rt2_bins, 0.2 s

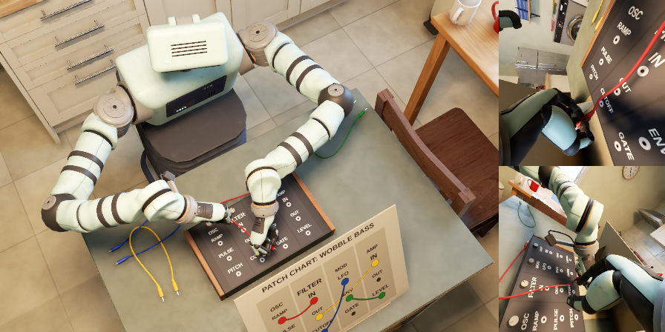R 533 -130 186, 1 14 -99, 54 83 12, 12, tips 13 22 104, 13 56 105, 5 37 62. L 634 -40 94, 46 28 -84, -48 87 3, 0, tips 15 -30 89, 16 -47 91, 5 -38 52. Base. Camera 988 -278 1414, -40 21 -89, 49 87 -2

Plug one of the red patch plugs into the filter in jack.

0 120 140 129 117 109 146 217 128 128 128 128 128 128 128 128 128 142 137 133 147 106 119 255 128 128 128 128 128 128 128 128 128 128 128 128
